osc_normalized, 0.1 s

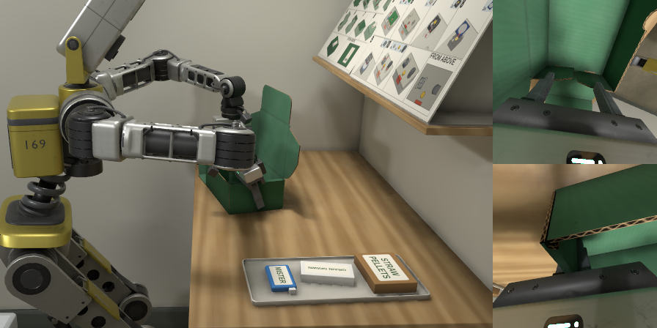R 476 -80 806, 36 1 -93, -2 100 0, 9. L 467 143 873, 2 -1 -100, -100 3 -2, 76. Base. Camera 5 -1335 1356, 31 90 -31, 95 -31 3

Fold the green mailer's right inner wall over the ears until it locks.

[0.000, 0.000, 0.000, 0.000, 0.000, 0.000, 0.88, 0.000, 0.000, 0.000, 0.000, 0.000, 0.000, -0.39, 0.000, 0.000, 0.000]
